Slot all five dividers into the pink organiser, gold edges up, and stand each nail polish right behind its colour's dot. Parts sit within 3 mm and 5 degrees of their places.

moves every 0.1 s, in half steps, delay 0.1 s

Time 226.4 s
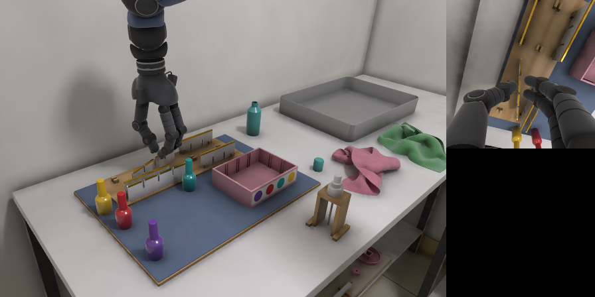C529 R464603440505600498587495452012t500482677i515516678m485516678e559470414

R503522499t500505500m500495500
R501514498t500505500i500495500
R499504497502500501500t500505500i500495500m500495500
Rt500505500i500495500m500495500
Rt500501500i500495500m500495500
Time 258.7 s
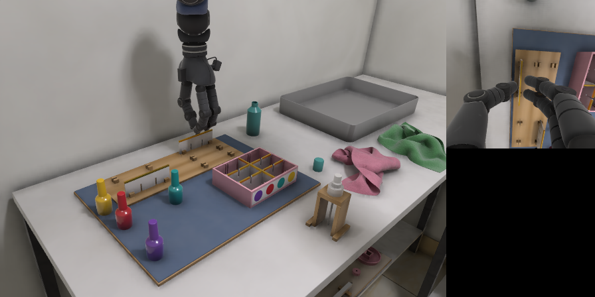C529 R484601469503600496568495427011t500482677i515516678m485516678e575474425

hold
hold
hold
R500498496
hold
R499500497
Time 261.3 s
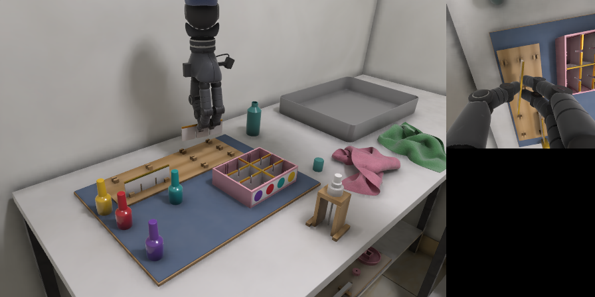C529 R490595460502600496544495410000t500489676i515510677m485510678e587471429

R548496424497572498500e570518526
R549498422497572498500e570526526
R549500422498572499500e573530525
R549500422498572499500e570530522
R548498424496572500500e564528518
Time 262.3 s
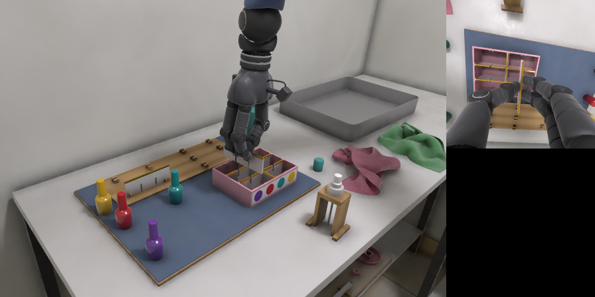C529 R514594423495600495432493427000t500489676i515510677m485510678e622480439

Re499482495
R499502497
R498506499e496500500
R498506499
R499504497
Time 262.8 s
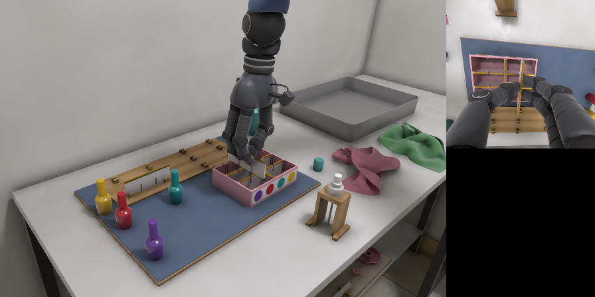C529 R515596422495600495428493431000t500489676i515510677m485510678e622476438

hold
hold
hold
R498500499
R498504499499498502500
R498506499499496502500
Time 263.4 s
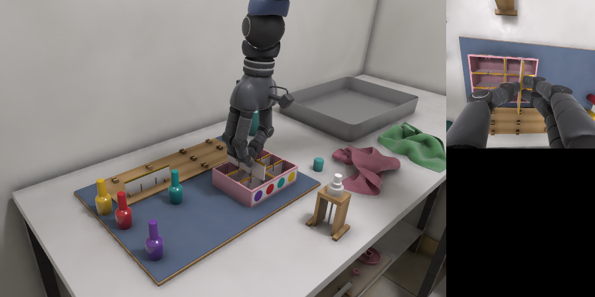C529 R515597422494600494429492430000t500489676i515510677m485510678e622477438

R499506497
R499506497
R499506497
R499506497
R499508497
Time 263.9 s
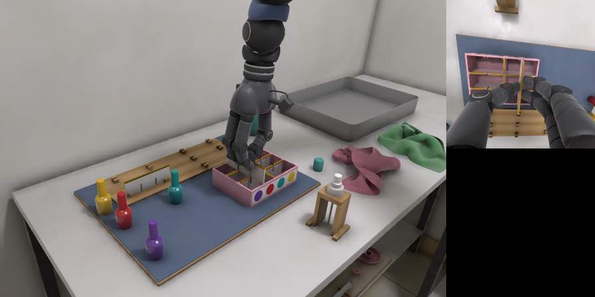C529 R515599422494600494430492429000t500489676i515510677m485510678e622478438

R499510497
R499510497
R498508499
R498508499
R499508497
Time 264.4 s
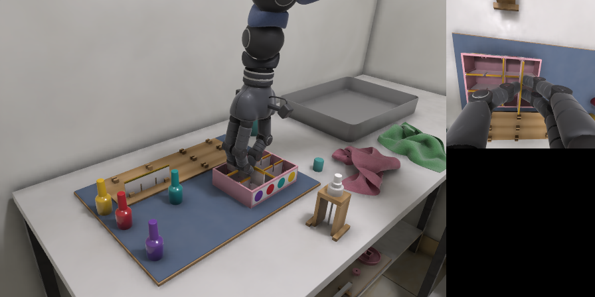C529 R515602422494600494430492429000t500489676i515510677m485510678e621481439

R499508497
R499506497
hold
hold
Rt500508497i500494498m500493497
Rt500503499i500498499m500498499
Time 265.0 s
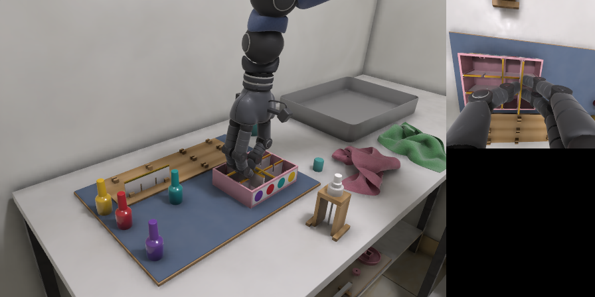C529 R515604422494600494430492429000t500489676i515510677m485510678e621482439

R499496497t500499500i500501500m500501500
Rt500498500i500502500m500502500
Rt500497500i500503500m500503500
R499496497t500496500i500504500m500504500
R499488497m500504500
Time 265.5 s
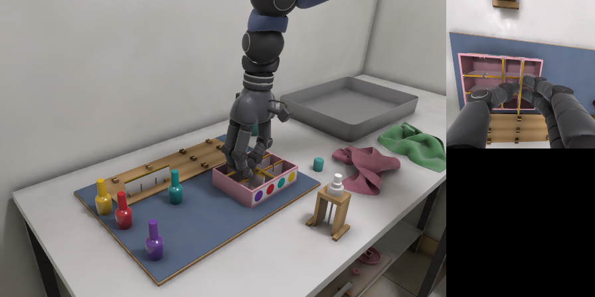C529 R515604422494600494430492429003t500487676i515513677m485512678e621482439

R498478496t500497500m500503500
R495468497500498500500t500498500m500502500
R491462500500492500500e495476493
R478466499500480500500t500499500e478472490
R459474495500468500500
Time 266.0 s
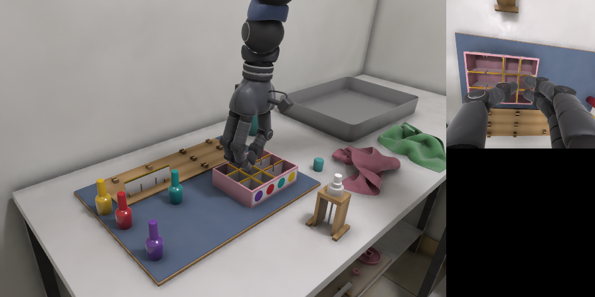C529 R514598422494600494432492428011t500483677i515516678m485516678e621478438

R437484497503452499500
R423492498503438499500
R415498495503432499500e400482473
R412498493502428501500e397480467
R412496493502426501500e396480461
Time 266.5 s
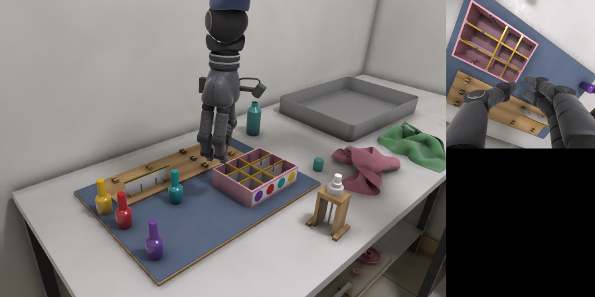C529 R497594422498600493473493404011t500482677i515516678m485516678e601472433

R411496495503426502500e396480457
R412498493503428502500
R413500494503430502500
R422502495503436502500
R434506495502444501500
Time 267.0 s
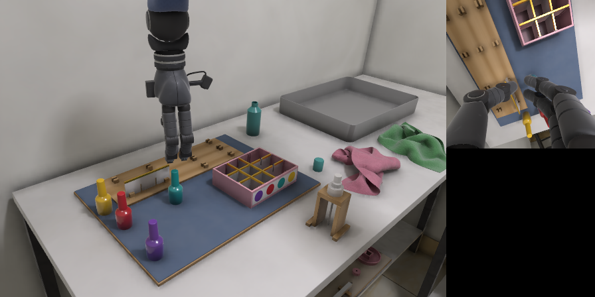C529 R473594421503600494540494409011t500482677i515516678m485516678e573466421

R452516496501460503500
R470526497501474503500
R487526499
R497524498502496501500
R501514498
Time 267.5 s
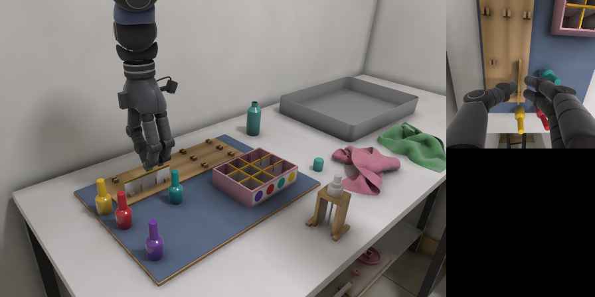C529 R461600420504600495568494427011t500482677i515516678m485516678e560468414

R502506497
hold
hold
hold
R498502496
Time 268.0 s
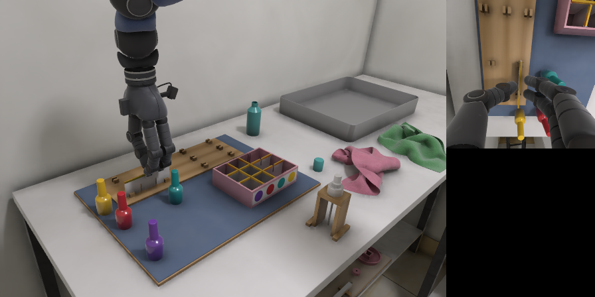C529 R462602420503600496568495427011t500482677i515516678m485516678e560469414

R498508496
R498516496
R499520497t500504500i500497501m500495500e491514500
R500518496t500505500i500496501
R499510497t500505500i500496500m500495500
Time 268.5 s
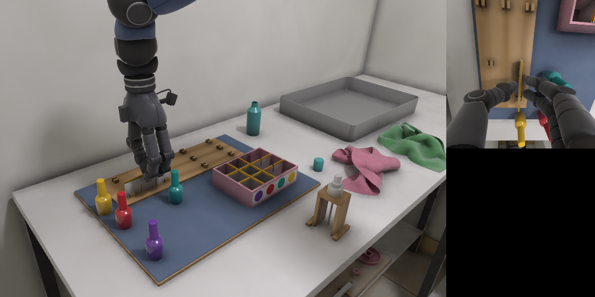C529 R461606420503600496568495427008t500484677i515515678m485514678e558471414

Rt500505500i500494500m500494500
Rt500505500i500494500m500495500
R501498498t500501500i500499500m500499500
Rt500504498i500497498m500497498
R501498498t500509495i500494496m500493496
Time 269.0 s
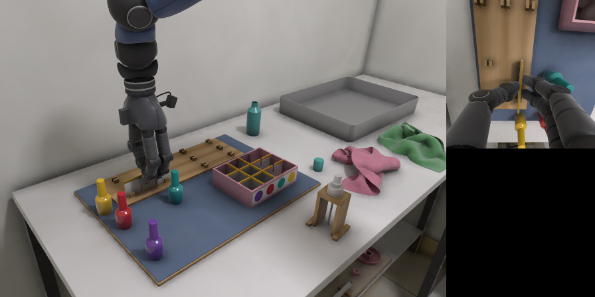C529 R461607420503600496568495427000t500488677i515511679m485510679e558472414

R501494498t500512494i500492495m500491495
R501482498t500511495i500492496
R503472499502502501500i500491497m500491497
R512460500502508501500m500491497
R526454503500518500500
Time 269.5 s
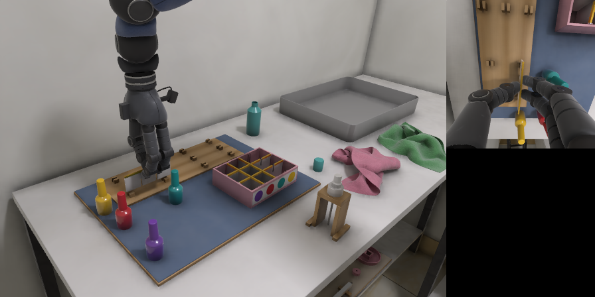C529 R462602420503600497566496425000t500489676i515510678m485510678e561469415

R548456509498532499500
R572466516498546499500
R589478521498560499500e592502548
R602490523498568499500e604512552
R607496522498572499500e613520553
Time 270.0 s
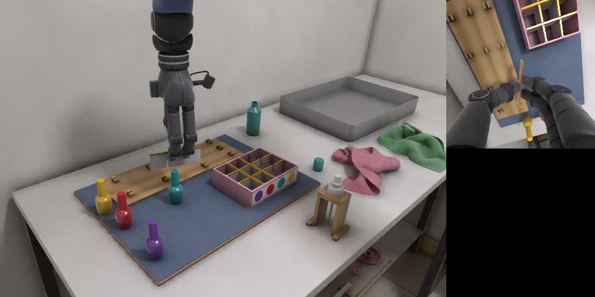C529 R479595424501600495532495405000t500489676i515510678m485509678e577466423

R610498521498572499500e617524549
R607496522497572498500e615524540
R607498522497572498500e616526534
R604498523499570497500e616524527
R601498521499568497500e611522520
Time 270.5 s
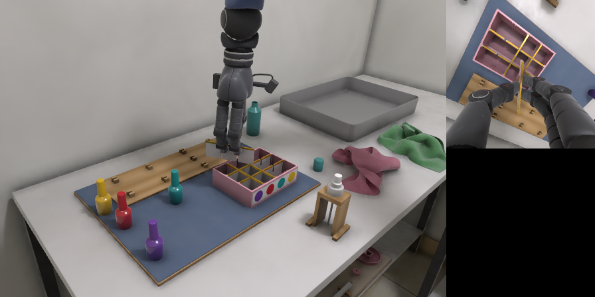C529 R509595431497600494465494407000t500489676i515510678m485509678e611471435

R585498516498558499500e594520512
R566498513498546499500e574516508
R542498508498530499500
R521498503499514497500
R507500500501506498500
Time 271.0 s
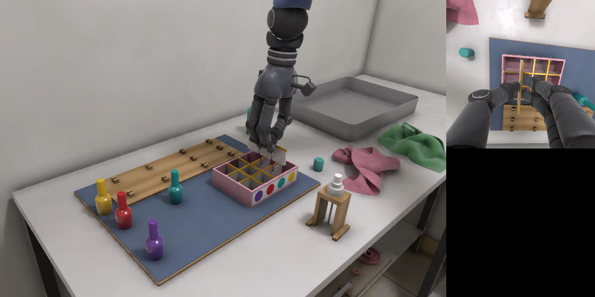C529 R528595435495600495429493430000t500489676i515510678m485509678e635475438

R501500498
R499504497
R499506497
R499506497
hold
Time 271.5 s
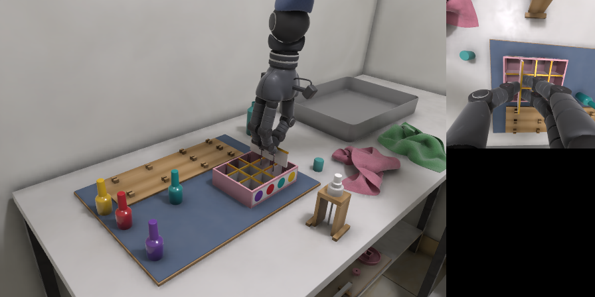C529 R529596435495600496428493431000t500489676i515510678m485509678e636476438

hold
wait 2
R498498499
R498500499499498502500
R498502496499496502500
R499502497499496502500
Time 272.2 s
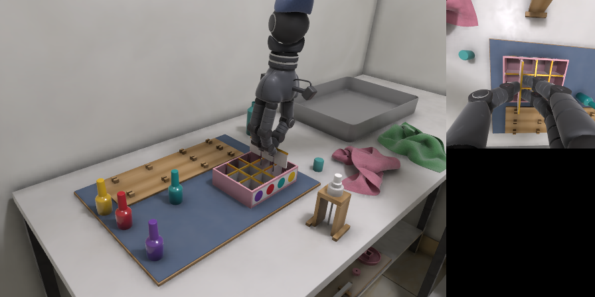C529 R529597436494600495429492430000t500489676i515510678m485509678e636477438

R499504497
R499504497
R499506497
R499506497
R499506497
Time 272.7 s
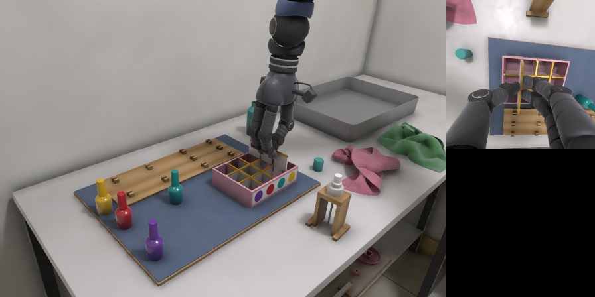C529 R528599435494600494430492429000t500489676i515510678m485509678e636478439

R499506497
R499508497
R498508499
R498508499
R499508497
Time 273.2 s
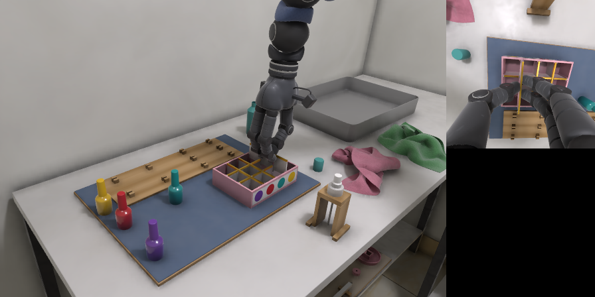C529 R529601435494600494430492430000t500489676i515510678m485509678e636480439

R499508497
R499506497
R499506497
hold
hold
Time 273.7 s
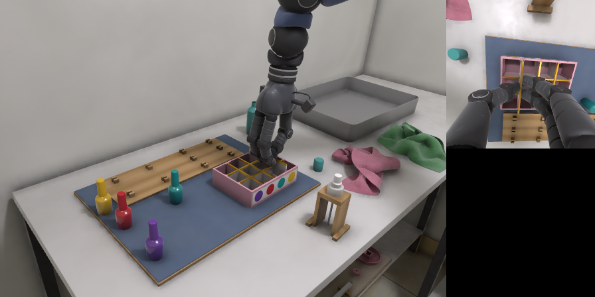C529 R528604435494600494430492430000t500489676i515510678m485509678e636481440

R499498497
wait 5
Rt500505498i500496498m500495498
R499496497t500501500i500499500m500499500
Rt500499500i500502500m500502500
Rt500497500i500503500m500503500
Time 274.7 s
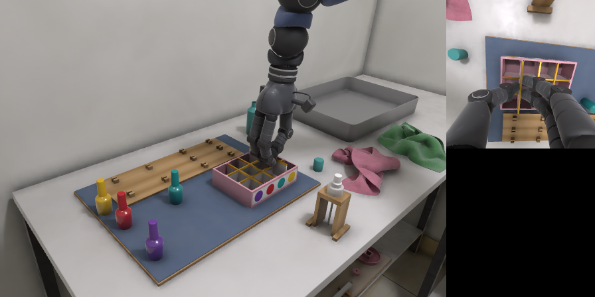C529 R529604435494600494430492430000t500488677i515511678m485510678e636481440

Rt500496500i500504500m500504500
R498494499t500495500i500504500m500505500
R498488499
R498482496t500497500i500503500m500504500
R496472495t500496500i500505500m500505500
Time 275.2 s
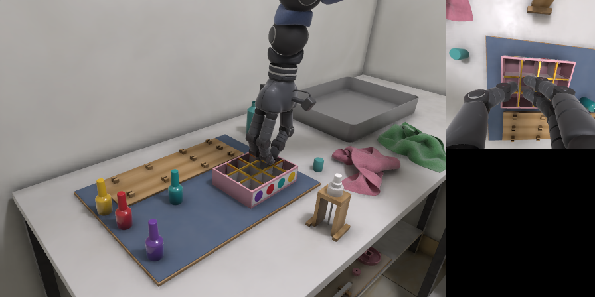C529 R528602435494600495430492430010t500483677i515515678m485516678e636481439

R492464493500496500500
R479462488501486498500
R459464479501476498500
R432476466501464498500t500499500e424476491
R412488457501450498500e399478488
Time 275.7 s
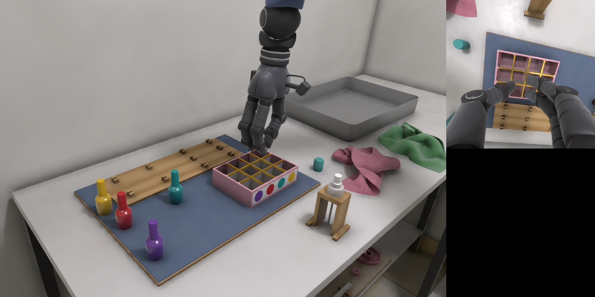C529 R522594432495600494439492421018t500479677i515520678m485520678e631475438

R394494448503440499500e379482482
R388496445503436499500e371484475
R388496443503434499500e369484467
R391496445502438501500e377486462
R404498450503444502500
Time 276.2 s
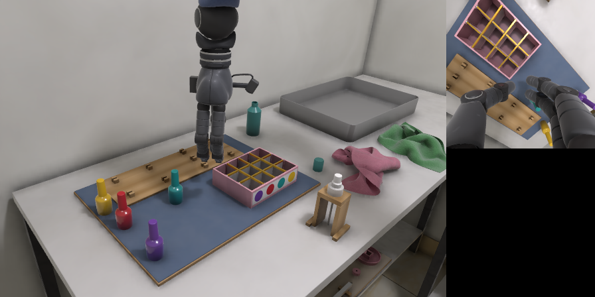C529 R490593417500600494498494400019t500478677i515520678m485520678e592468429

R423498461503454502500
R450500474502470501500
R469500485501484503500
R486502492501492503500
R496502495
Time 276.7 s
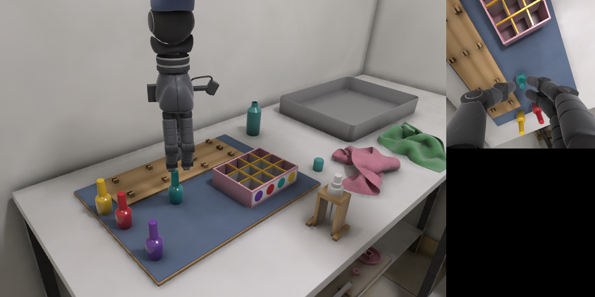C529 R478593411501600496524496403019t500478677i515520678m485520678e579467424

R499502497500500500500
R499502497
hold
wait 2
R498500496
R495506497
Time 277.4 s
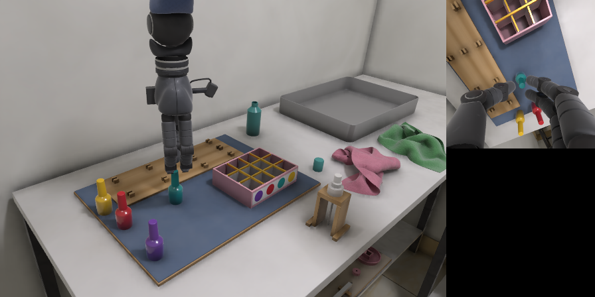C529 R477594411501600496524496403019t500478677i515520678m485520678e578468424

R495512497
R498516496
R499518497
R499518497t500504500i500496500m500495500
R499514497t500505500i500495500m500494500
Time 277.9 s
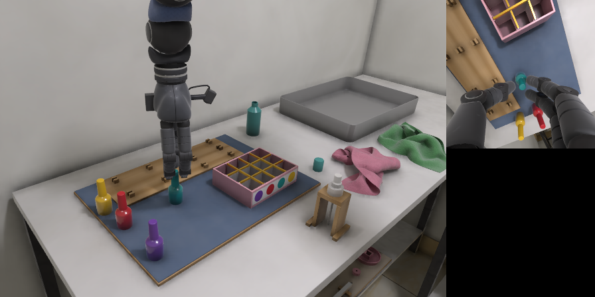C529 R477598411501600496524496403019t500478677i515520678m485520678e577470424

R499508497t500505500i500495500
Rt500505500i500495500m500494500
R499500497t500505500i500495500m500494500
Rt500505500i500495500m500494500
Rt500500499i500495500m500499499
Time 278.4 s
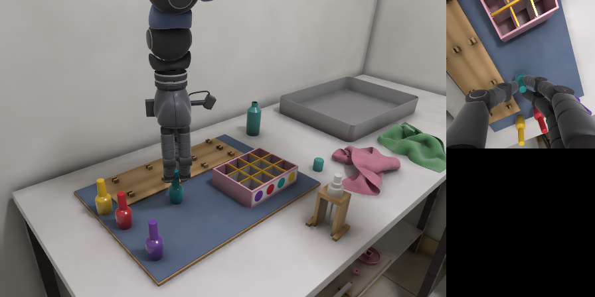C529 R477600411501600496524496403005t500485677i515513678m485513679e576472425

Rt500501500i500498500m500497499
Rt500505498i500498499m500495498
R499496497t500507498
R501494498t500505498
R505482499e505484496
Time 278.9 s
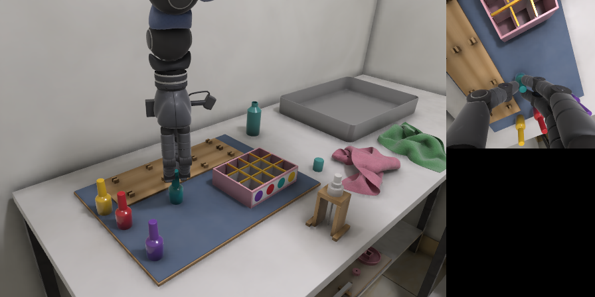C529 R477600411501600496524496403002t500486677i515511678m485512679e576472425

R513468501500496500500i500498499e514476496
R536454509500488500500m500495498
R563448520498482499500
R593452527498474499500
R615462533498468499500t500505498m500494498e600456514
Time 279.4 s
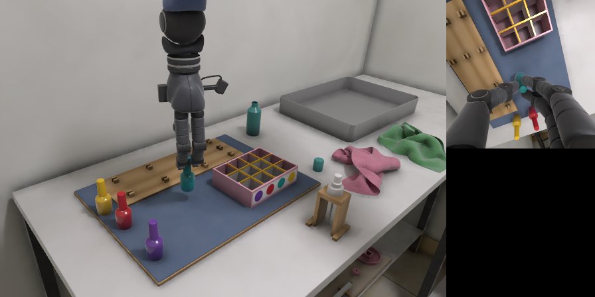C529 R485592413501600496532495405002t500487677i515510678m485512679e585464425

R626476537498464499500i500498499e608462513
R629488537498464496500i500497499e606472512
R619496533498466496500e596482509
R600496530499470497500e583484504
R573496521499478497500e559490501
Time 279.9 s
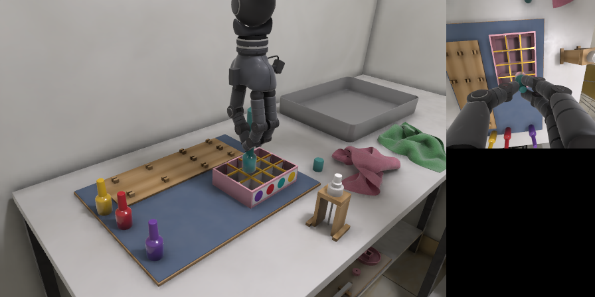C529 R520586424503600495562494422002t500487677i515510678m485511679e619453428

R549498512499486497500e534496501
R523500504499492497500
R506500501
R498504499
R498506496
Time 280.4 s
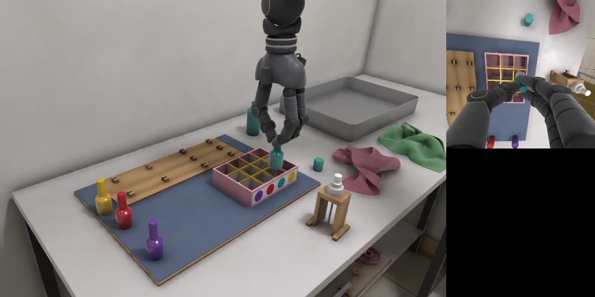C529 R530587427505600495569493428002t500487677i515510678m485511679e624452428

R499506497
hold
hold
R499498497
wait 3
R497500498
R496502495502500501500
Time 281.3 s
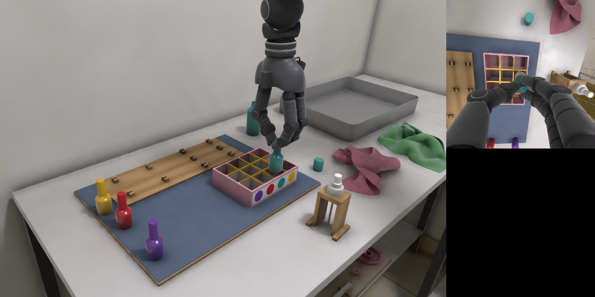C529 R530588427505600495569493428002t500487677i515510678m485511679e624454429

R496504495
R498504496
R499506497
R499508497
R499508497
